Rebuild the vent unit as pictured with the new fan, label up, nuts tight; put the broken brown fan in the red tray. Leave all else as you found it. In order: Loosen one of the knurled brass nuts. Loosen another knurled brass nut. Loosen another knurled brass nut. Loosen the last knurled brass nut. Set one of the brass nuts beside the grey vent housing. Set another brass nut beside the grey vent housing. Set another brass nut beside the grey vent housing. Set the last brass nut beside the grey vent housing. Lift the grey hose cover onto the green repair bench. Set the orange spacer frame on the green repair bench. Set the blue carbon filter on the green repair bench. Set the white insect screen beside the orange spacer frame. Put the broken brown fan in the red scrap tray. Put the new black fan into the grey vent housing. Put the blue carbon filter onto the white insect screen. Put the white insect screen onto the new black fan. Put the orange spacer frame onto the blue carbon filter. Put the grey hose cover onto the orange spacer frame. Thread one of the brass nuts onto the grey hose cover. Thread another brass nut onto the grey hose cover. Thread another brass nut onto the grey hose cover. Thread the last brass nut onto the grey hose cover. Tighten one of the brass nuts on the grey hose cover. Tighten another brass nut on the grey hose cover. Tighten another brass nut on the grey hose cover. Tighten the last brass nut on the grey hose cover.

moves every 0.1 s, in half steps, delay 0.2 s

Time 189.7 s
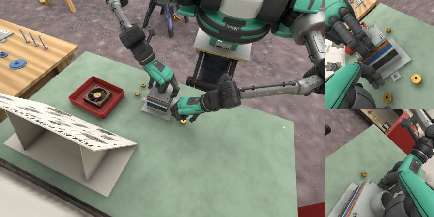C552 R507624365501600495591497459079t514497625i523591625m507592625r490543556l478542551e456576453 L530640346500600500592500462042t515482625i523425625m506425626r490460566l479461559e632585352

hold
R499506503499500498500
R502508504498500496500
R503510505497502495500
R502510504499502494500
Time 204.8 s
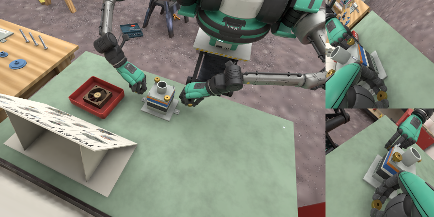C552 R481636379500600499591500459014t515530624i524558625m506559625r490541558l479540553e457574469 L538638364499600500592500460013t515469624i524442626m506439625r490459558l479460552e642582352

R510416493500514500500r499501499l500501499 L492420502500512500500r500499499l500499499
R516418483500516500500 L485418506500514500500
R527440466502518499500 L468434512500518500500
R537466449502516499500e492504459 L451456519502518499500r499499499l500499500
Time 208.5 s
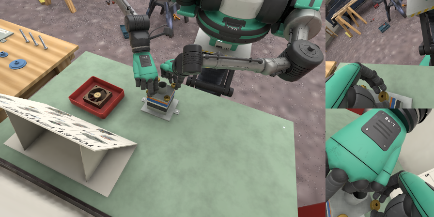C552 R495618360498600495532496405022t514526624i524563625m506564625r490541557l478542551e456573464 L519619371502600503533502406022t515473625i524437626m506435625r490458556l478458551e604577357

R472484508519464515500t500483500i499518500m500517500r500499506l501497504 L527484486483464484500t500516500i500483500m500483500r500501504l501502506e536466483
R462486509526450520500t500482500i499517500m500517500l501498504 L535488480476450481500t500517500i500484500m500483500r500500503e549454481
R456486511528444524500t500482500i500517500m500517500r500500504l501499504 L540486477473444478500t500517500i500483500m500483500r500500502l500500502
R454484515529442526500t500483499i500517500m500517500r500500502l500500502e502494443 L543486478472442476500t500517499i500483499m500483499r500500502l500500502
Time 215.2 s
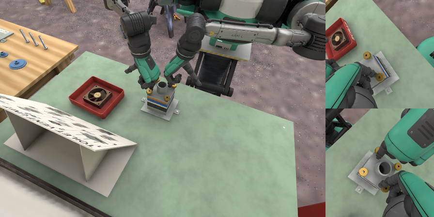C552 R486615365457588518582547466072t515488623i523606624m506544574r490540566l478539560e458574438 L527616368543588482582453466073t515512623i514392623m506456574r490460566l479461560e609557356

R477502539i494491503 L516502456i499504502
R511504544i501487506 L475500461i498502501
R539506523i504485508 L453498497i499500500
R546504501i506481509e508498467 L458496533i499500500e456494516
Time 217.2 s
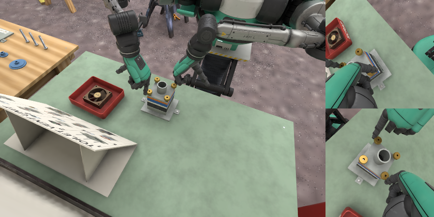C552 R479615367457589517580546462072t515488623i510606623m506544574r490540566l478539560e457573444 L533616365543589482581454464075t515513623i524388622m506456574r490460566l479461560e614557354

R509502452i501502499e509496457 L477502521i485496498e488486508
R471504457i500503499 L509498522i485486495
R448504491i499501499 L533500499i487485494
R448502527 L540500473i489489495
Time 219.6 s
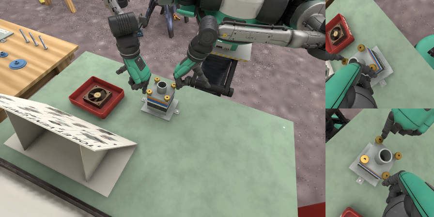C552 R479615368457588517581547464071t515488623i514604624m506544574r490540566l478539560e457573444 L534616363543589482582454468071t515512623i514396623m506456574r490460566l479461560e614557354

R509504457 L477502543i502491498
R474500462i497508497 L517502550i503491498e516490496
R445498494i496503499 L547500516i504503501
R436500524i496497501 L553500477i501507503
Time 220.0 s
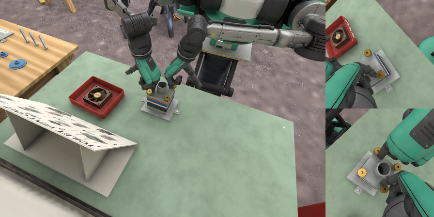C552 R487615365457589518582547466071t515488623i520605624m506544574r490540566l478539560e458574439 L526616365543588482582453467073t515513623i515393622m506456574r490460566l479461560e607558357

R453502527i500493503 L533500460i500510504
Ri502493503 L510500463i497508502
Ri501498501 L500500478i497499500
Li497495498
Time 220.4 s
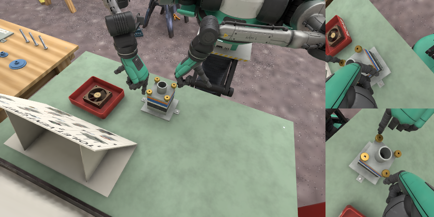C552 R476615366457589517581546464072t515488623i514607623m506544574r490540566l478539560e457573444 L535616363543588482582453466070t515513623i519399625m506456574r490460566l479461560e616558354

Ri501500500 L502498499i498495498
Li499498499
hold
hold
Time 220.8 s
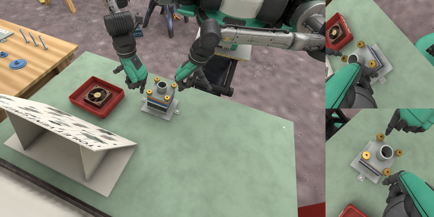C552 R476615366457588517581547464071t515488623i515606624m506544574r490540566l478539560e457573443 L535617361543588482582453466070t515512623i515398625m506456574r490460566l479461560e616558354

hold
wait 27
R524500517 L483498498
R548500527 L463496499
R553500506 L455498517
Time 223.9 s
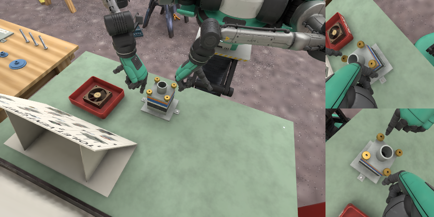C552 R477615367457588517581547464071t515488623i515605624m506544574r490540566l478539560e457573444 L535616361543588482582453466071t515512623i515397625m506456574r490460566l479461560e615558354

R546500476e508498462 L457500534e457494518
R516498458i499507498e509496457 L487500540
R480498456i497509497 L523500540i503493498
R454498485i496502499 L548500511i505497499
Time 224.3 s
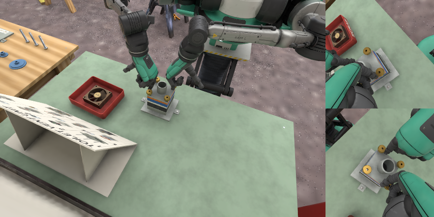C552 R487616367456588518581547465069t515488623i519601625m506544574r490540566l478539560e458573439 L526616365543588482582453467070t515512623i512398625m506456574r490460566l479461560e607557357

R453500522i496496501 L551500476
R482500543i499493503 L521500458i500506503
R520502544i503492504 L481500458i498505502
R548502515i505497502 L456500489i496500500e458496515
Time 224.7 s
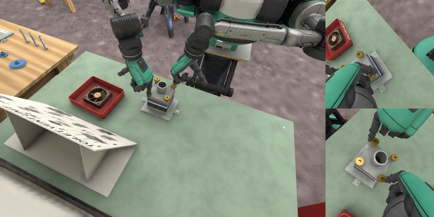C552 R479615365457589517581546463074t515488623i510611621m506544574r490540566l478539560e457573443 L534616366543589482581454465073t515513623i521393623m506456574r490460566l479461560e614558354

R547500478i504504499 L455500526i498496498
R518498457i502510497 L484498544i497490497
R480498456i499516495 L521500545i500485496
R455498483i492514495 L545502513i503492498
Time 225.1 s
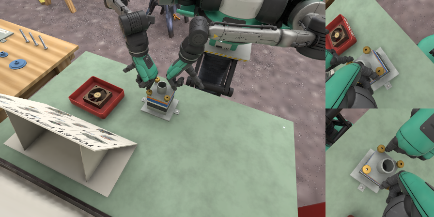C552 R486616368456588518581547464065t515488623i518592628m506544574r490540566l478539560e457573442 L527616363544588482581453467066t515513623i514407627m506456574r490460566l479461560e607557357

R450502517i490500499 L547500473i503500500
R476504537i491490503 L516500456i501505502
R508504537i494480509 L479502455i498510504
R529504508i497474512 L452502482i491508503e460498514
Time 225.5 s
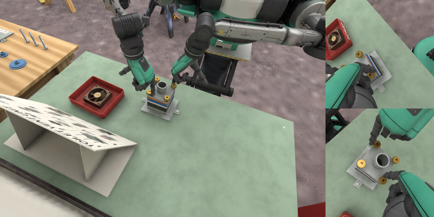C552 R481615366457589517582546465082t515488623i518627613m506544574r490540566l478539560e457574443 L534616366543589482581454465077t515513623i521385620m506456574r490460566l479461560e614558354

R532504475i499475509e508496464 L446502510i485503501e455492517
R506504454i499483505 L474502532i487490496e484490508
R472500458i498490502 L510500537i493477494
R447500489 L533498517i496470492
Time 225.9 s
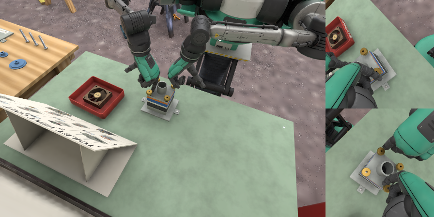C552 R487615367457588517581547465069t515488623i516601625m506544574r490540566l478539560e458573441 L528616364544588482580452464062t515513623i519415628m506456574r490460566l479461560e608558357

R444502527 L536500486i498471491
R479502547 L508500467i500478491
R520500539i501509499 L475500465i501484493
R543500505i501513497 L455498492i501486493
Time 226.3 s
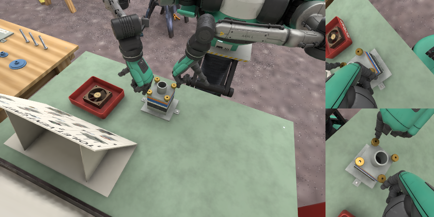C552 R479616366457589517581547464065t515488623i513592627m506544574r490540566l478539560e457573444 L534616365543588482581453466072t515512623i512396624m506456574r490460566l479461560e614557354

R543500474i501511497 L452498525
R513500460i500511497 L485500541i502494497e486490507
R484498456i498521495 L526500536i502504502
R464498478i494526493 L550500501i502508504
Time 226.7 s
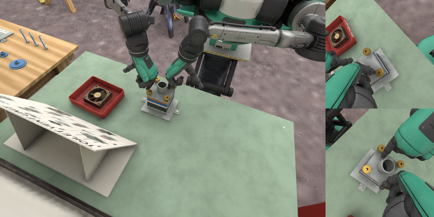C552 R485616367456588518581547465062t515488623i519586628m506544574r490540566l478539560e458574440 L525616366544588482581453466077t515513623i513386620m506456574r490460566l479461560e607557357

R459500503i489525491 L546502467
R487502523i488522490 L513502451i500503501
R524502528i491515492 L477500456i497503501
R546500506i495513493e502494495 L455500492
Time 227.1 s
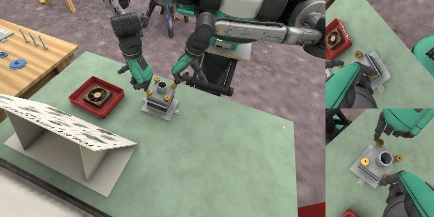C552 R479615367456588517581547466072t515488623i517605624m506544574r490540566l478539560e457574444 L534616366543588482581453465073t515513623i519393624m506456574r490460566l479461560e614557354

R552498475i500516493 L456500527
R528496459i501521491 L490498541
R498494456i500531488 L530500536i501499500
R471496479i497536486 L552500500e545488486
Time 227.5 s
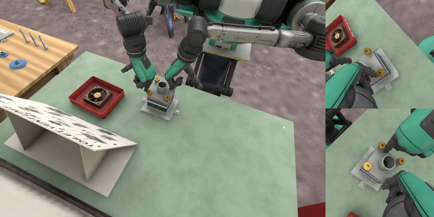C552 R484616367456588518580548464063t515488623i514588628m506543574r490540566l478539560e458573440 L525616366544588482581453466072t515513623i515395624m506456574r490460566l479461560e607558357

R458500506i495534486 L548502466
R470504516 L514500452
Ri502512494 L478500457i497504501
Ri503503499 L453500493i498501500
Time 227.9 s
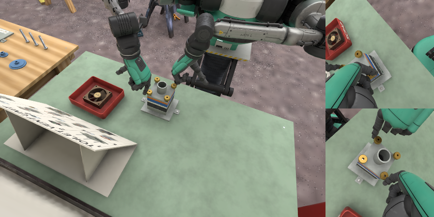C552 R478615365456588517581547464074t515488623i512611620m506544574r490540566l478539560e458573442 L534616367543589482581454465074t515512623i519391623m506456574r490460566l479461560e614557355

Ri504498502 L455498526i499499499
R503500501i504494504 L488498542
Ri504490505 L523498544i502492498
Ri502489505 L548500515i505494499e543490487
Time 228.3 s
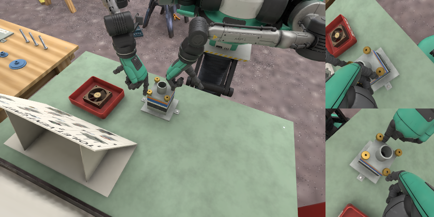C552 R476616366457589517581546464077t515488623i512617617m506544574r490540566l478539560e457573443 L527617363544588482582453466069t515512623i513401626m506456574r490460566l479461560e607558357

Ri500494503 L553500481i506501501
L523500457i503507503
L485502454i499512505
L456502480i494511504
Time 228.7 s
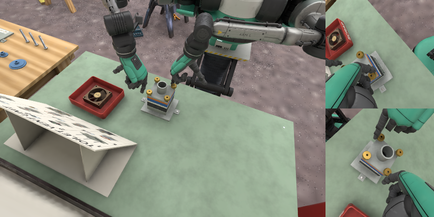C552 R476615367457588517581547464072t515488623i516606623m506544574r490540566l478539560e457573444 L533616367543589482582454465077t515513623i521384620m506456574r490460566l479461560e614557355

L450502508i487508503
L476502524i484501500
L512500523i484495498e516484496
R499500498 L542500499i489499498e543484487
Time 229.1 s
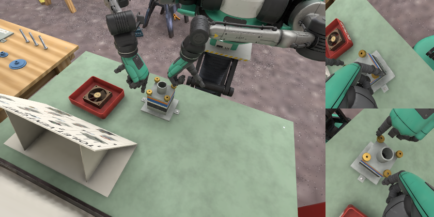C552 R477615367456588517581547464072t515488623i515606624m506544574r490540566l478539560e457573443 L527616367543588482580453463069t515513623i525400626m506456574r490460566l479461560e607558357

L552500473i492500499
L536500457i493505500
L515500452i491508502
L502502470i497502500
